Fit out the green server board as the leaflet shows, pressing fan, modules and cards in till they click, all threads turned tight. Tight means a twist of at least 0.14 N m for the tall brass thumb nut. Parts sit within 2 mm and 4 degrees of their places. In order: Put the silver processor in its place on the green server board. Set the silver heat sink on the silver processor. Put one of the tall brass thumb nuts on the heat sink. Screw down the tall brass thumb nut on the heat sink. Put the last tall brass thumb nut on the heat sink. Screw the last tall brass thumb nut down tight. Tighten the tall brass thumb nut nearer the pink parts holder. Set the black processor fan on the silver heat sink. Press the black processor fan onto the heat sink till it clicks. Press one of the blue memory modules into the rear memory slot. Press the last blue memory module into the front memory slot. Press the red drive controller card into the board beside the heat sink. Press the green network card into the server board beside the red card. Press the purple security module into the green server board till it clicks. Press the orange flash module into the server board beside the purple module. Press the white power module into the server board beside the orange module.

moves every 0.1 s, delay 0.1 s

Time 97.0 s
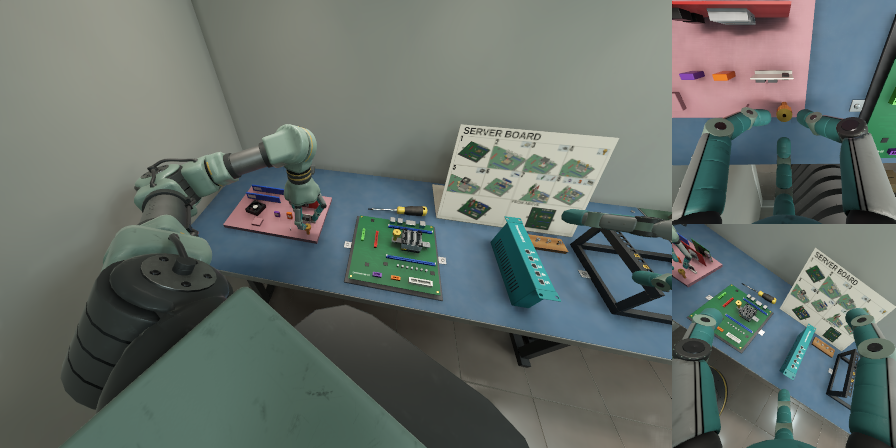C549 R591552294494560580599511499142t500418647i571541647m429541647e635561211 L477624364500600500595500530035t500525646i522487646m478487647e412577340 E538548

L500498499
hold
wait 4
L499506499
L499513499
L499517499
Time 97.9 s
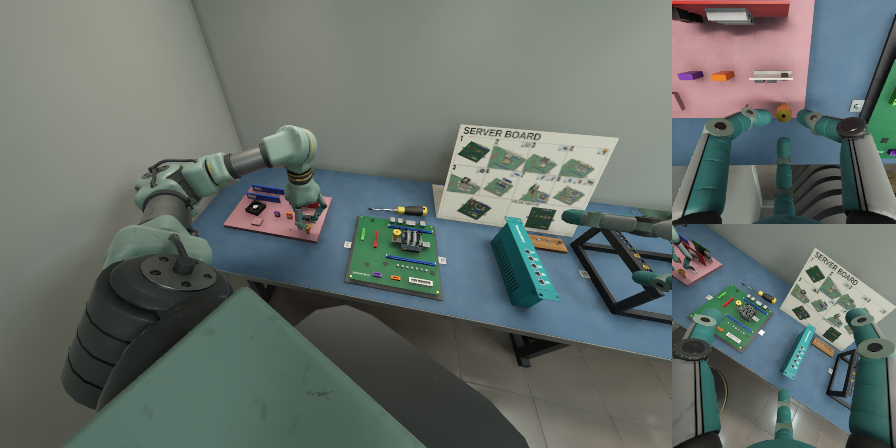C549 R591552294494560580599511499142t500418647i571541647m429541647e635561211 L477625364500600500595500530035t500525646i522487646m478487647e412578340 E538548

L500516499
L500513499
L500510499
hold
L500502499
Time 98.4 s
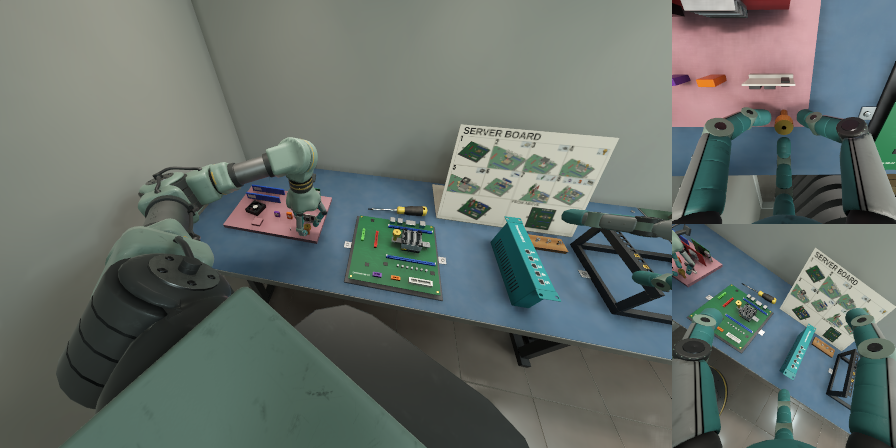C549 R591552294494560580599511499142t500418647i571541647m429541647e635561211 L477632364500600500595500530035t500525646i522487646m478487647e412581339 E538548

hold
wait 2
Lt500496500i497502500m504503500
hold
Lt500496501m504503500
Lt500496501i497502501m505502500
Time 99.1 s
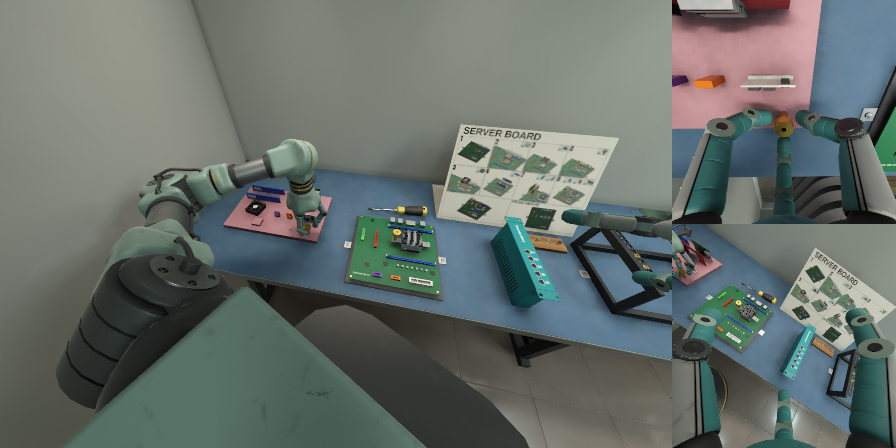C549 R591552294494560580599511499142t500418647i571541647m429541647e635561211 L477632364500600500595500530030t500523646i520488646m480489647e412582339 E538548

Lt500495500i497502501m505502500
Lt500494500i496502501m505502500
Lt500494500i495503500m505503500
Lt500494500i495503500m501501500
L499499499t500498499i498501499m502502499
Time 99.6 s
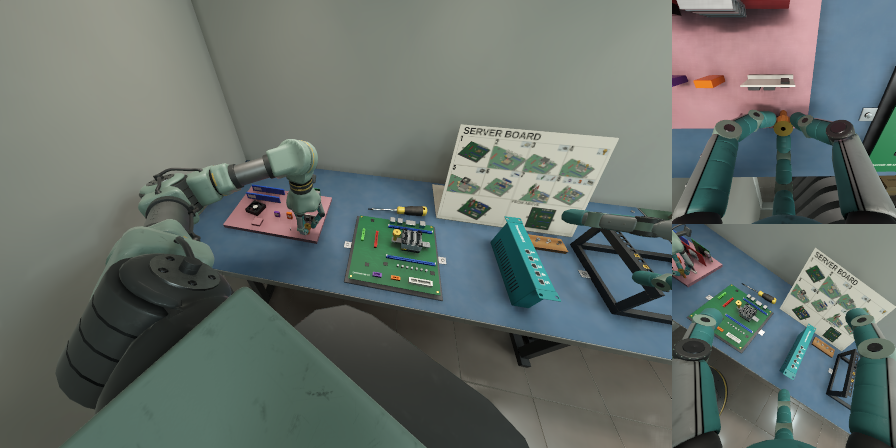C549 R591552294494560580599511499142t500418647i571541647m429541647e635561211 L477632364500600500595500530019t500516647i516491647m485491647e412582339 E538548

Lt500494496i492505495m509505495
Lt500490494i487508492m514509492
hold
hold
Lm512507494
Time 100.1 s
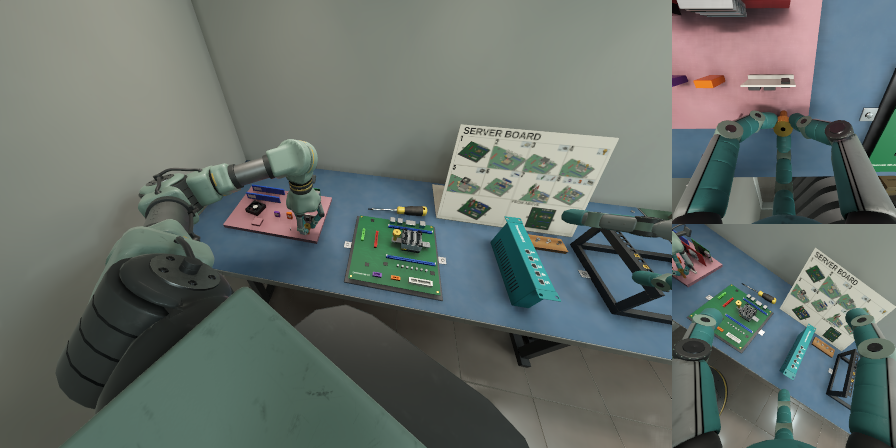C549 R591552294494560580599511499142t500418647i571541647m429541647e635561211 L477632364500600500595500530016t500515646i515491647m486492647e412582339 E538548

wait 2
L500491499
L500482499
L501473499502496500500
L504468498504491499500
L513466496507480497500
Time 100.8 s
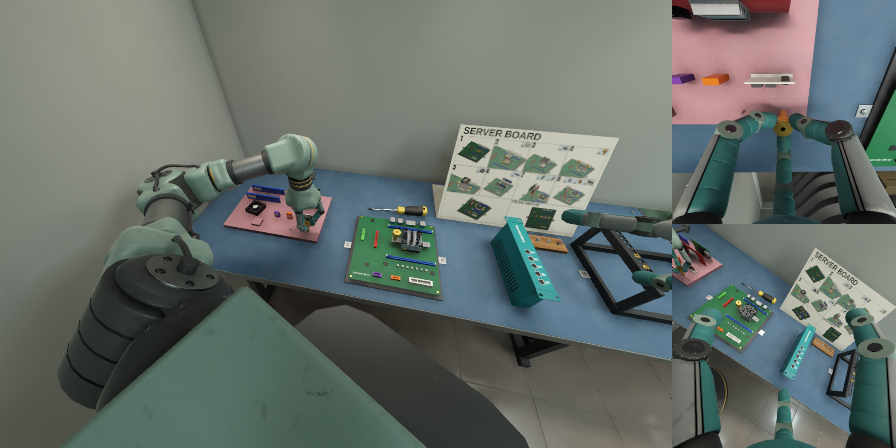C549 R591552294494560580599511499142t500418647i571541647m429541647e635561211 L477629364500600500595500530016t500515646i515491647m486492647e411579339 E538548

L524466493510470495500
L533473492512460492500e521496513
L538481491513455489500
L539490491511453486500
L538494491509452483500t500489495i487508493m514508492
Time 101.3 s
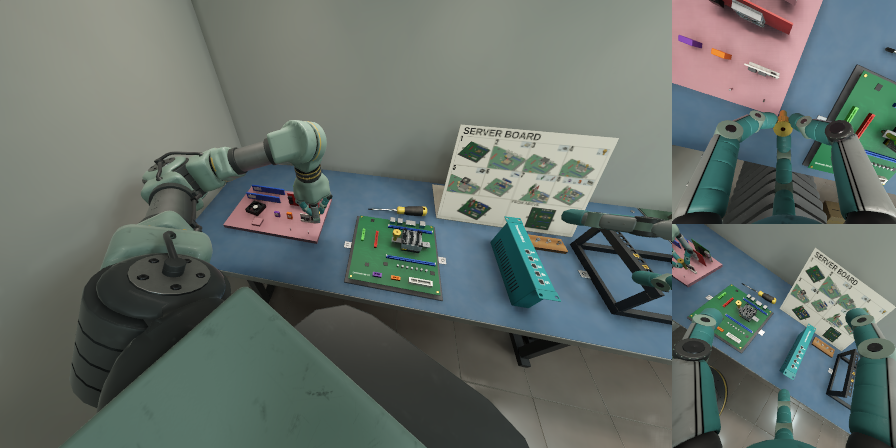C549 R591552294494560580599511499142t500418647i571541647m429541647e635561211 L486616363505599515573486566016t500515646i515491647m486492647e416575344 E538548

L536497492507452481500t500491496i488507494m513507494
L534498492505453479500t500490495i488508493m513507493
L532499492502453478500i487508493
L531499493499453477500t500489495i486509492m515508492e524511506
L530499493497454477500t500487494i484509491m516509491e524512506
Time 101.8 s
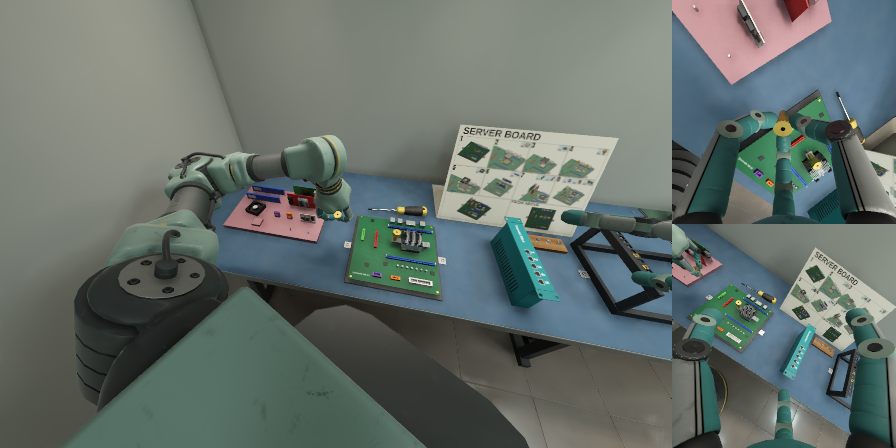C549 R591552294494560580599511499142t500418647i571541647m429541647e635561211 L502615360515594532510467594016t500515646i515492647m487492647e425577347 E538548

L530499493495454476500i483510490m517510490e525511505
L529498494493455476500m516510490e525510504
L529498494491455476500
L529499494489455477500
L529499494487455478500
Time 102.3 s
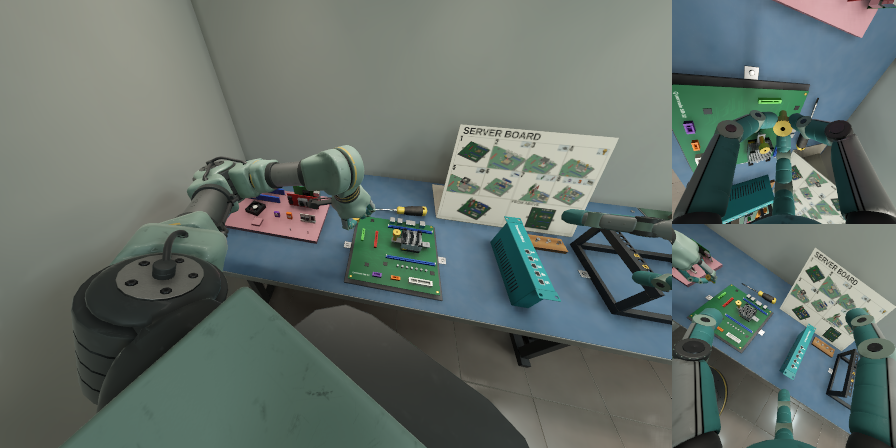C549 R591552294494560580599511499142t500418647i571541647m429541647e635561211 L513615358522590537447479582015t500515646i515492647m487492646e435581349 E538548

L529499494485455479500
L529498495484455480500
L529498494483454481500
L529498495483454482500e531500504
L529498494482454484500e532498504
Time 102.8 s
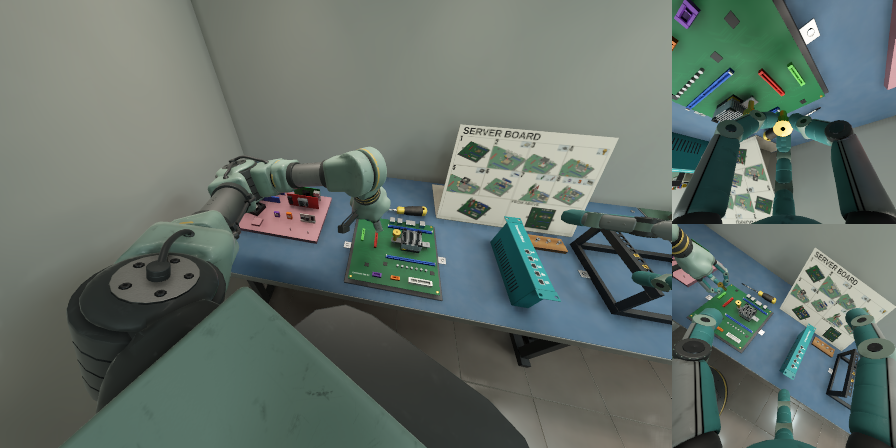C549 R591552294494560580599511499142t500418647i571541647m429541647e635561211 L526615356526590535407514532015t500515646i515492647m487492646e446581352 E538548

L530498494481454486500e535498503
L530498494480454488500
L531497495480454490500
L533498495480453493500
L534498495480453495500
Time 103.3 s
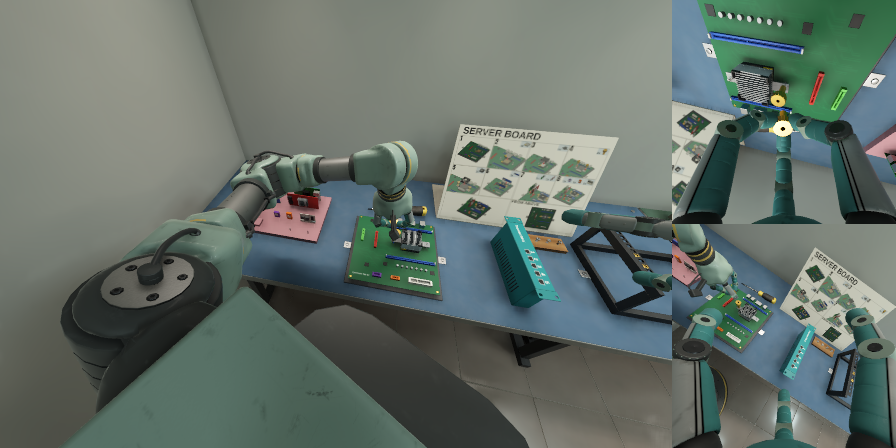C549 R591552294494560580599511499142t500418647i571541647m429541647e634560211 L540615354524593526417534456015t500515646i515492647m487492646e460579353 E538548

L536498494480452498500
L537499494481452501500e550483496
L539501493483454503500e555484492
L538504494485457505500e555485489
L535509494488463506500e551491486
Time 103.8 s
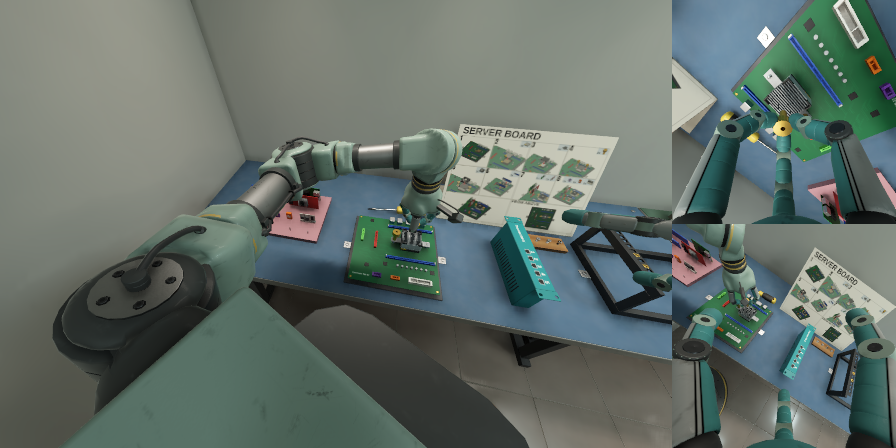C549 R591552294494560580599511499142t500418647i571541647m429541647e634560211 L553615352514598513461518410015t500515646i515492647m487492646e479571353 E538548

L530514495491468507500
L521518496493476506500i482509490m516509491
L513518498496482504500t500491495i487506493m511506494
L505513499498490502500
hold
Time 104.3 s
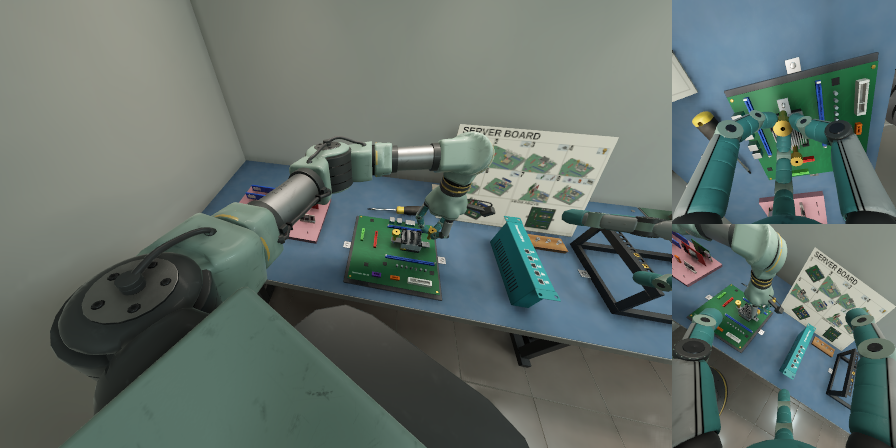C549 R591552294494560580599511499142t500418647i571541647m429541647e634560211 L566622350500600501510501400015t500515646i515492647m487492646e495569348 E538548

Lt500491496
hold
hold
L499498499500500500500
hold
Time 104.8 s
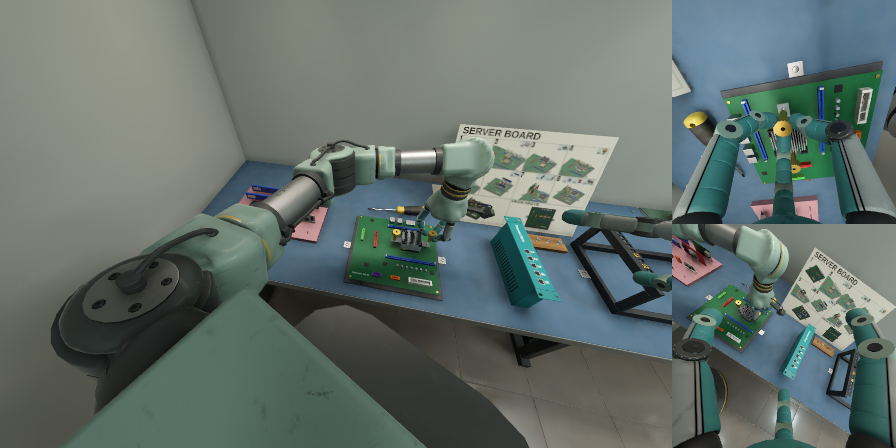C549 R591552294494560580599511499142t500418647i571541647m429541647e634560211 L567624349500600500513500401016t500515646i515491646m487492646e497570347 E538548

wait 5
L498499500
L497499500
hold
L497498500
hold
hold
